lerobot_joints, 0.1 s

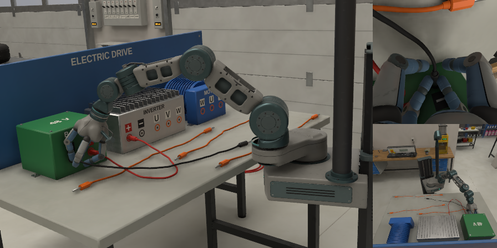R joints -58 51 43 69 -3 38 -8, 754 236 910, 49 10 -86, 82 29 50, 27, tips 0 -28 155, 32 0 155, 0 18 156, -18 0 156. Torso joints 531. Base. Camera -113 1549 1431, 33 -90 -27, -94 -33 -6
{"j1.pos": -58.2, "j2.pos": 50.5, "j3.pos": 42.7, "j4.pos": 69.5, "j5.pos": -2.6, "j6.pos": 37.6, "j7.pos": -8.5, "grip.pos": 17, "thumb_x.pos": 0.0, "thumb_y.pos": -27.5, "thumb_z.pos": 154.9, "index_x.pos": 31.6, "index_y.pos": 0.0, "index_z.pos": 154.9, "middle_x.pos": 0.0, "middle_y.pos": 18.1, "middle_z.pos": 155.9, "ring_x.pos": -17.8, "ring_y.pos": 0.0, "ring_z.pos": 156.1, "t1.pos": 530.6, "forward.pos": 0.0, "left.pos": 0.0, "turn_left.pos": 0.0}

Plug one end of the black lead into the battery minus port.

{"j1.pos": -58.1, "j2.pos": 50.2, "j3.pos": 43.0, "j4.pos": 69.3, "j5.pos": -2.7, "j6.pos": 37.9, "j7.pos": -8.4, "grip.pos": 8, "thumb_x.pos": 0.0, "thumb_y.pos": -27.5, "thumb_z.pos": 155.0, "index_x.pos": 31.5, "index_y.pos": 0.0, "index_z.pos": 155.0, "middle_x.pos": 0.0, "middle_y.pos": 18.1, "middle_z.pos": 154.9, "ring_x.pos": -16.8, "ring_y.pos": 0.0, "ring_z.pos": 156.1, "t1.pos": 530.4, "forward.pos": -0.2, "left.pos": 0.0, "turn_left.pos": 0.0}
